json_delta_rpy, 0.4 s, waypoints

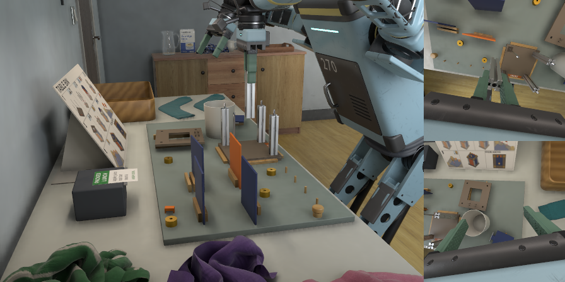R 446 -304 291, 54 17 -83, 29 -96 0, 110. L 420 133 271, 0 0 -100, -3 -100 0, 21. Base. Camera 705 1114 449, -17 -93 -32, -98 19 -2

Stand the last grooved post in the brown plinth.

{"right": {"position": {"x": -0.5, "y": 0.2, "z": 0.0}, "rotation": {"roll": -0.1, "pitch": 0.0, "yaw": 0.0}}, "left": {"position": {"x": 22.8, "y": -65.4, "z": 17.0}, "rotation": {"roll": -0.2, "pitch": -0.2, "yaw": 1.7}, "grip": 0.10}, "base": {"forward": -0.1, "left": -0.1, "turn_left": 0.0}}
